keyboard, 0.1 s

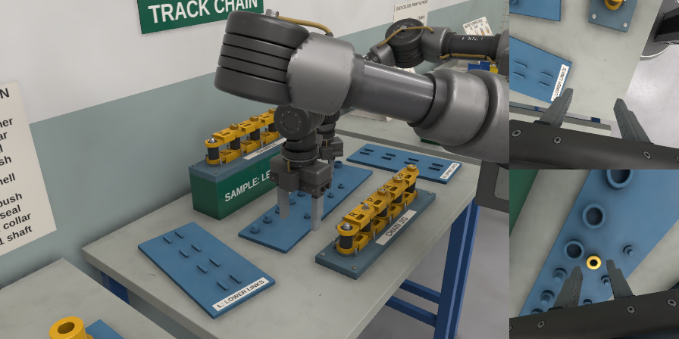R 179 611 1245, 0 100 0, 99 0 16, 38. L 68 463 770, 0 100 0, 76 0 -65, 64. Base. Camera 667, -2 42 91, 100 4 0

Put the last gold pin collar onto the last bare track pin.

-
